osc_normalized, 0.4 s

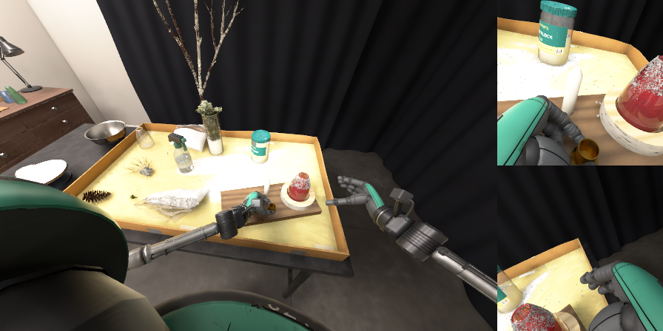R 486 -126 157, 28 81 -51, 95 -32 2, 96, tips 15 -13 123, 21 105 124, 4 106 125, -13 107 122, -28 105 102. L 425 68 42, 35 -67 -66, -89 -46 0, 11, tips 16 -27 124, 15 -62 125, 6 -45 62, -10 -42 56, -22 -42 51. Base. Head 20 44. Camera 78 28 592, 67 25 -70, 34 -94 0

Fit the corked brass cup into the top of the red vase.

[0.006, -0.024, 0.002, 0.015, -0.015, 0.052, -1.00, 0.000, 0.000, 0.000, 0.000, 0.000, 0.000, 0.000, 0.000, 0.000, 0.000, 0.000, 0.000, 0.000, 0.000, 0.000, 0.000, 0.000, 0.000, 0.000, 0.000, 0.000, 1.00, 0.000, 0.000, 0.000, 0.000, 0.000, 0.000, 0.000, 0.000, 0.000, 0.000, 0.000, 0.000, 0.000, 0.000, 0.000, 0.000, 0.000, 0.000, 0.000, 0.000]
